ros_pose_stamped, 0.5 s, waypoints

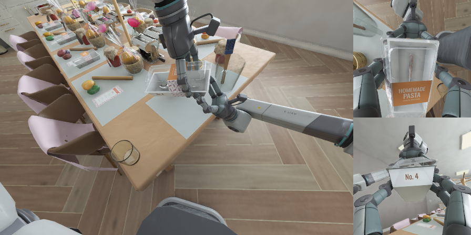R 554 49 960, -4 68 73, 100 4 2, 72, tips 0 -44 146, 12 47 147, -12 43 147. L 553 77 982, 2 -22 -98, -100 -3 -1, 81, tips 0 50 146, 12 -48 147, -12 -48 147. Camera 275 24 1212, 51 22 -83, 25 -96 -10
right_pose: {position: {x: 0.5542, y: 0.0491, z: 0.9599}, orientation: {x: -0.245, y: -0.270, z: -0.650, w: 0.667}}
right_gripper: {position: 0.0720}
right_thumb: {thumb_x: 0.0000, thumb_y: -0.0444, thumb_z: 0.1455}
right_index: {index_x: 0.0115, index_y: 0.0467, index_z: 0.1467}
right_middle: {middle_x: -0.0115, middle_y: 0.0427, middle_z: 0.1465}
left_pose: {position: {x: 0.5534, y: 0.0765, z: 0.9821}, orientation: {x: 0.713, y: -0.692, z: 0.084, w: 0.073}}
left_gripper: {position: 0.0812}
left_thumb: {thumb_x: 0.0000, thumb_y: 0.0504, thumb_z: 0.1458}
left_index: {index_x: 0.0115, index_y: -0.0482, index_z: 0.1471}
left_middle: {middle_x: -0.0115, middle_y: -0.0476, middle_z: 0.1471}

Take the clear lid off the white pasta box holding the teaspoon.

right_pose: {position: {x: 0.5540, y: 0.0482, z: 0.9585}, orientation: {x: -0.246, y: -0.270, z: -0.649, w: 0.667}}
right_gripper: {position: 0.0509}
right_thumb: {thumb_x: 0.0000, thumb_y: -0.0218, thumb_z: 0.1415}
right_index: {index_x: 0.0115, index_y: 0.0270, index_z: 0.1449}
right_middle: {middle_x: -0.0115, middle_y: 0.0221, middle_z: 0.1436}
left_pose: {position: {x: 0.5533, y: 0.0786, z: 0.9885}, orientation: {x: 0.713, y: -0.692, z: 0.086, w: 0.071}}
left_gripper: {position: 0.0635}
left_thumb: {thumb_x: 0.0000, thumb_y: 0.0355, thumb_z: 0.1446}
left_index: {index_x: 0.0115, index_y: -0.0386, index_z: 0.1467}
left_middle: {middle_x: -0.0115, middle_y: -0.0381, middle_z: 0.1466}
